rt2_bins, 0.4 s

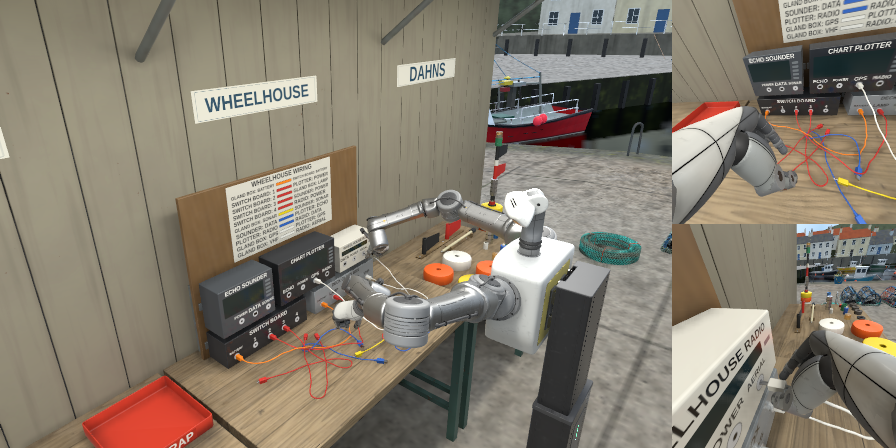R 841 -220 180, 61 -3 -79, -5 -100 0, 10, tips 15 32 134, 17 69 135, 7 46 77, -11 44 69. L 490 357 252, 18 -38 -91, -90 -43 1, 16, tips 15 -28 134, 16 -74 136, 6 -47 80, -11 -43 71. Base. Camera -369 1377 1168, 61 -69 -38, -75 -66 -3

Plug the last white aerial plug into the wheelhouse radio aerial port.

0 114 128 127 128 121 136 245 128 131 128 128 125 128 128 128 130 128 128 129 128 128 128 128 128 128 216 128 128 128 128 128 128 128 128 128 128 128 128 128 128 128
